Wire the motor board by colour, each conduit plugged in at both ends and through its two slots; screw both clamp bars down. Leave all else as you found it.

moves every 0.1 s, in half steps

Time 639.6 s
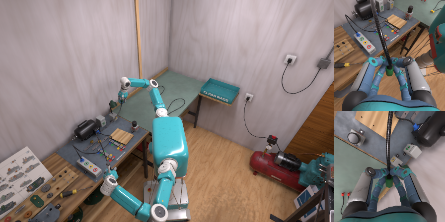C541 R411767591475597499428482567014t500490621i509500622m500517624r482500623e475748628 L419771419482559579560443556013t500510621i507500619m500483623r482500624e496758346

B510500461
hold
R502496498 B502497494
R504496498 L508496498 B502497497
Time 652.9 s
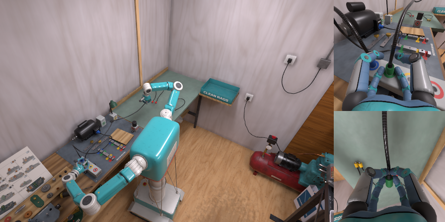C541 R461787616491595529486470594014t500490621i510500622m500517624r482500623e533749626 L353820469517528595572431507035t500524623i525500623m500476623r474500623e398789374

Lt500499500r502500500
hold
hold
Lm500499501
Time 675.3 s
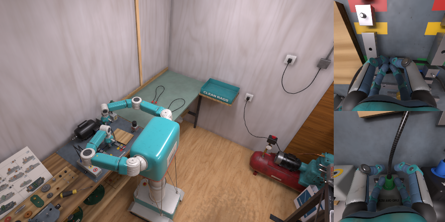C541 R367830579490599507402492480034t500477623i523500623m500525623r479500623e442775596 L389835522505600508521507402006t500510623i510500623m500490623r490500623e377776447

R498478505 L500476500
R501460502r492500501e500474500 L497454499t500504500i504500500m500496500r496500500
R511446495m500499501e508466508 L496442491500492500500t500513500i512500500m500488500r488500500
R525438487e511466515 L497438477501482502500t500514500i513500500m500486500r486500500
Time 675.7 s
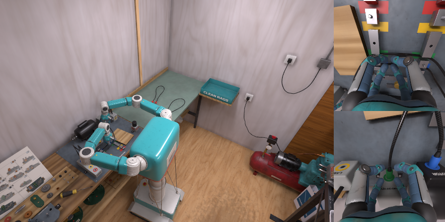C541 R369822578490599507402491480033t500477623i523500623m500524623r472500623e443770597 L388826521504600508525507403018t500516623i515500623m500485623r485500623e376771445

R543434474r501500500e521466523 L493434459501468502500
R557424470498502501500t500499500i501500500m500501500r503500500e527458532 L486428445502454504500
R571426477498512501500m500501500r504500500 L484430430500444504500e502448431
R579430491497524503500 L482426425500438504500
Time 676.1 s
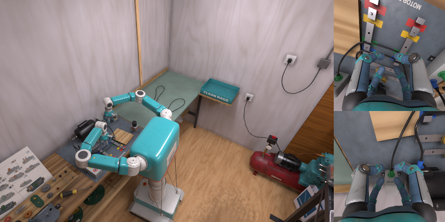C541 R381806573489599506402490486034t500477623i524500623m500524624r474500623e449762604 L384810508498600510558509419034t500524623i523500623m500476623r476500623e376761433

R586436506496536506500r502500500 L481426423502436504500
R588440516496542506500 L481426423504436505500
R590440521496546506500 L480426421504436505500
R590440521494548507500 L481426423506438504500
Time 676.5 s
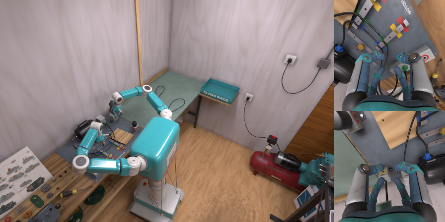C541 R398795576486599508402485514034t500476623i524500623m500524624r476500623e463754615 L380797493491599510586513451034t500524623i524500623m500476623r476500623e380751416

R591440523494548507500 L481426423508438503500
R591442523494548507500 L481426423508436503500e538464428
R590442521492548508500 L481426423508436503500e541466434
R590440521492548508500 L481426423511438504500e542474437
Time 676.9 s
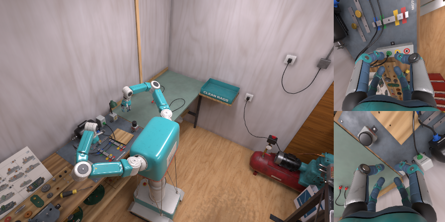C541 R420781582482598509417480553034t500476623i524500623m500524624r476500623e480748623 L375779474483598511598517503034t500524623i524500623m500476623r476500623e388744400

R590440521492548506500 L481426423511438504500
R586442521492546508500 L481432428511442504500
R567450527492546508500 L489456457506464504500
R537458534492548508500 L498484486
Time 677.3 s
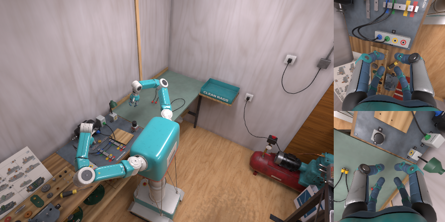C541 R437769588479597511443479579034t500476623i524500623m500524624r476500623e497743626 L372767462477597511591518537034t500524623i524500623m500476623r476500623e396741390

R486474543492546508500e517492499
R447488548492542508500
R455496531494526505500
R483498510 L502498499500500500500
